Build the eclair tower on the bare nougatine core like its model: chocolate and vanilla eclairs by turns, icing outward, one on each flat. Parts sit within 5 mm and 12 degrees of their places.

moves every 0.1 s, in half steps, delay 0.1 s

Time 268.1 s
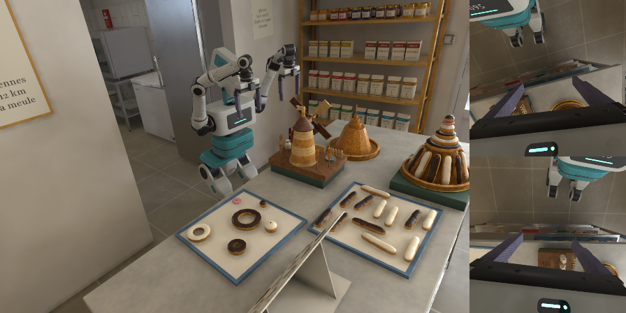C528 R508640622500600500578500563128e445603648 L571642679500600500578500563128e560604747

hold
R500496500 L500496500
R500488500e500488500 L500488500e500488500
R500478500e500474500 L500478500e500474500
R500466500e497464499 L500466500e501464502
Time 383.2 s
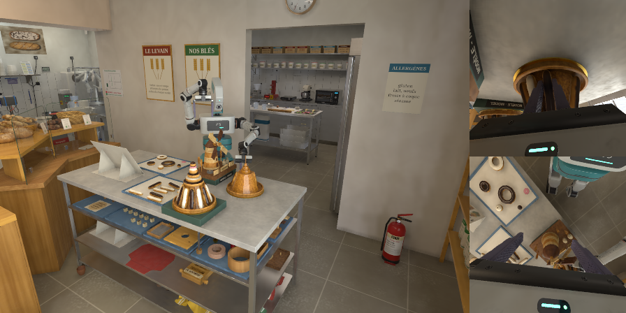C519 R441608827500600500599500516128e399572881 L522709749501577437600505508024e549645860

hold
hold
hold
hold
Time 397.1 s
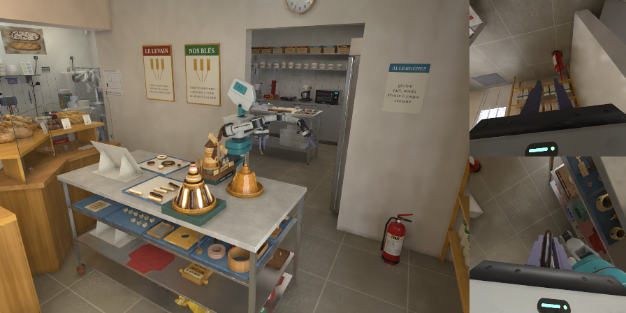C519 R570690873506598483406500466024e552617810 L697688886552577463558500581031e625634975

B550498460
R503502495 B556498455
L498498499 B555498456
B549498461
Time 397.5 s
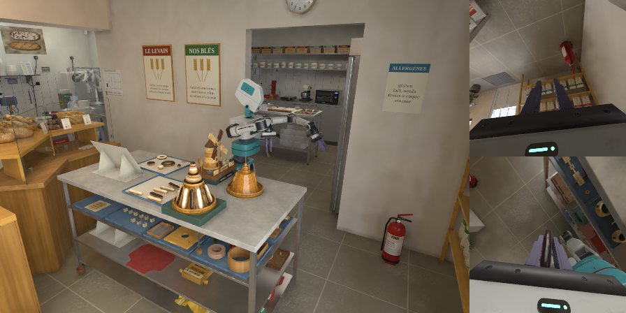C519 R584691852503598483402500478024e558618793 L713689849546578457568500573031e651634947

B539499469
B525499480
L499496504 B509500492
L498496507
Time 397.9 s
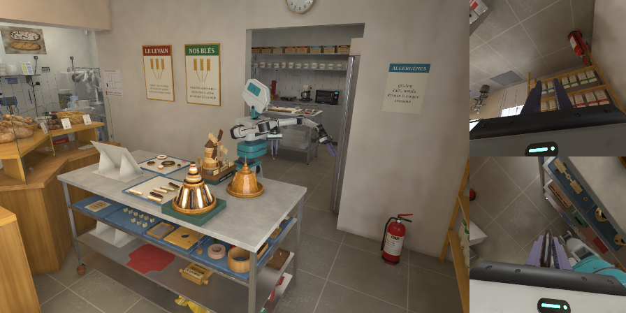C519 R591691840502599483401499485024e560618783 L719689828543578454573500568031e664634930

L498496507
R500498502
hold
hold
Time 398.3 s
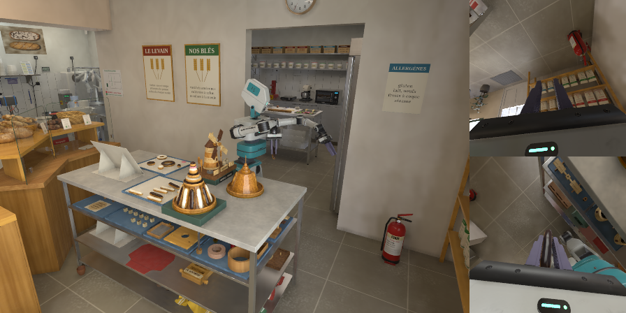C519 R590691842502598483401500485024e560617784 L718689830543578454573500569031e663634932

hold
hold
R501496496
R500478482498500499500
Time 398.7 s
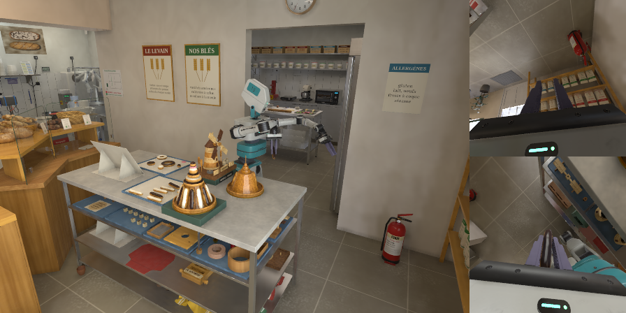C519 R590690841502598483401500485024e560617784 L718689830543578454573500569031e663634932

R500456465496500499500
R501436446494500499500
R502422432492500500500e443452477
R499412418491498498500e427440479
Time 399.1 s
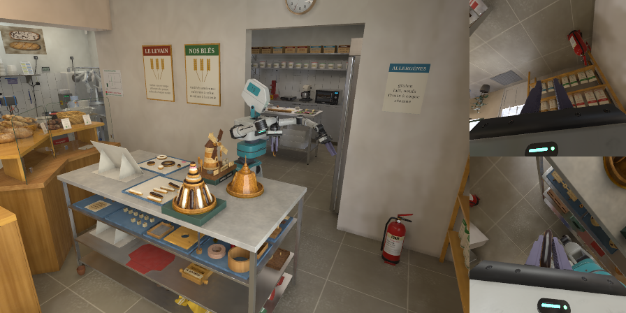C519 R591677830503598479401500485024e551611779 L718689830543578454573500569031e663634932

R495408413491498498500e416434483
R494410409494498499500e415442488
R494412407494500499500e414450494
R491414403496498499500e415456498
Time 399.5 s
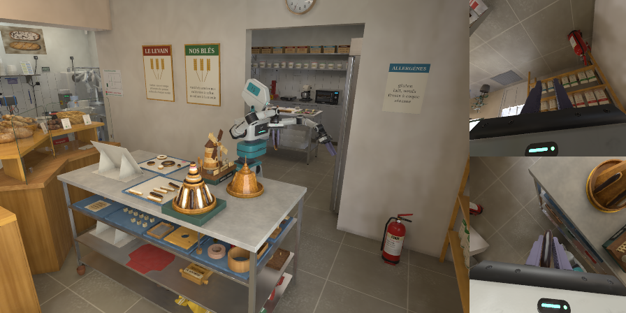C519 R589658811505597475401500483024e532598776 L718689830543578454573500569031e663634932

R489418402e420464501
R486424398498498500500e426474501
R481432396500496502500e435482501
R478440392504496501500e438488500
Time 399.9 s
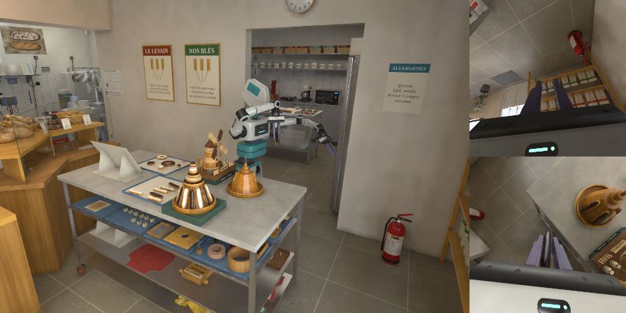C519 R586641789505597475402500481024e516592776 L718689830543578454573500569031e663634932

R473450389506496501500e448498498
R467462387509494502500e458502496
R464472385511492503500e471510491
R461484388514490505500e481512490
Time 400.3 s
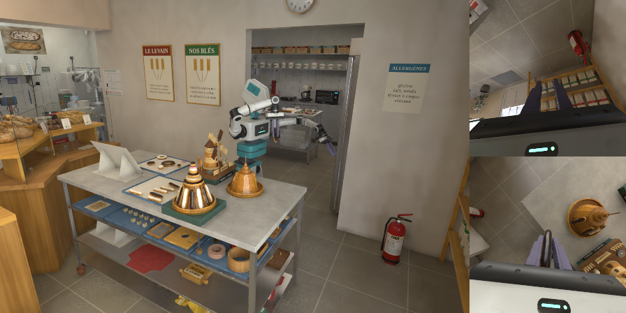C519 R579632764504599483403501477024e506593775 L718689830543578454573500569031e663634932

R459498389516488506500e493514489
R455512389518484506500e504522485
R454526394518482506500
R455542398516478508500
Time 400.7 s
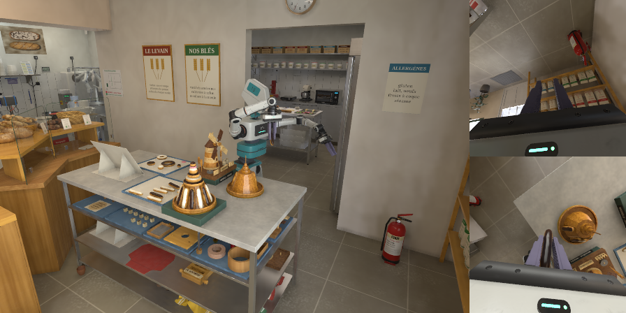C519 R569633741502600498406501466024e506598771 L718689830543578454573500569031e663634932

R457554406514474509500
R459570415513468509500
R461584425510462508500
R466600436506456507500
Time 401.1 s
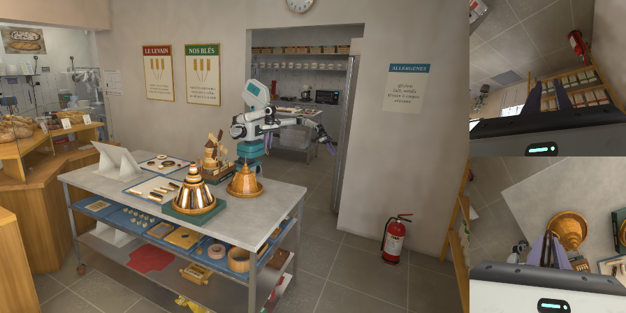C519 R559647722496599509416501446024e513607766 L718689830543578454573500569031e663634932

R471612447503452505500
R476618461501450504500
R479618472500452502500
R482610484498462499500
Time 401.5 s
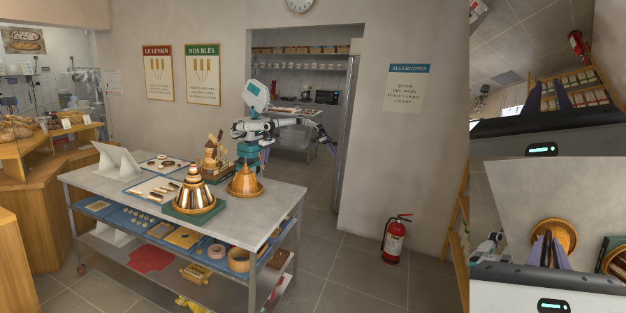C519 R553673713489599508441500419024e510618762 L718689830543578454573500569031e663634932

R484598494498470499500
R485574499500480498500
R488552503500490498500
R493528504
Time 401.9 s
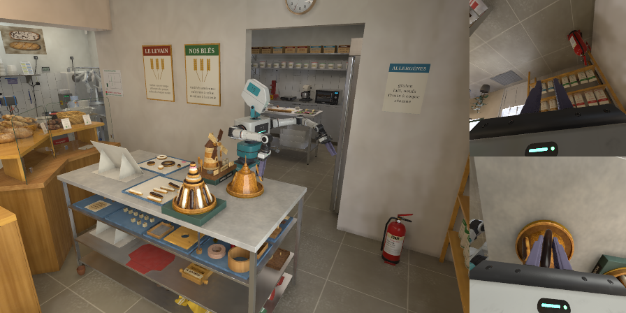C519 R550690712489599505455500411024e502625760 L718689830543578454573500569031e663634932

hold
hold
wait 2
R499508504
R498518509
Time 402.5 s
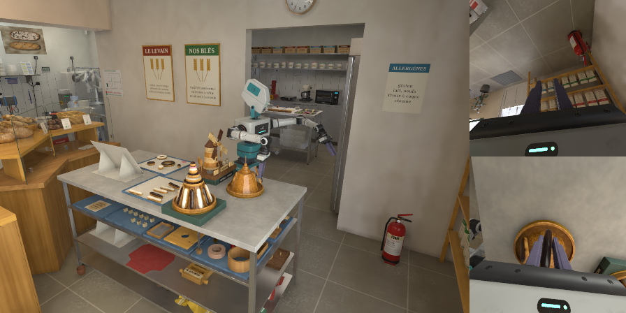C519 R550691712489599505455500411024e501625760 L718689830543578454573500569031e663634932

R494528510
R489532507
R489528505
R493520504502500500500
